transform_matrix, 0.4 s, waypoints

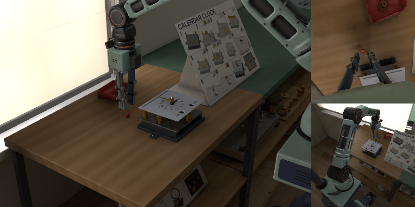R 619 88 61, 0 -1 -100, 0 -100 1, 30. Base. Camera -144 1004 671, 51 -72 -46, -82 -58 0
matrix: 1.000 -0.004 0.003 0.619 -0.004 -1.000 -0.009 0.088 0.003 0.009 -1.000 0.061; gripper: 0.030
base: 0.000 0.000 0.000

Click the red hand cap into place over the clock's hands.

matrix: 1.000 -0.004 0.004 0.619 -0.004 -1.000 0.000 0.088 0.004 0.000 -1.000 0.027
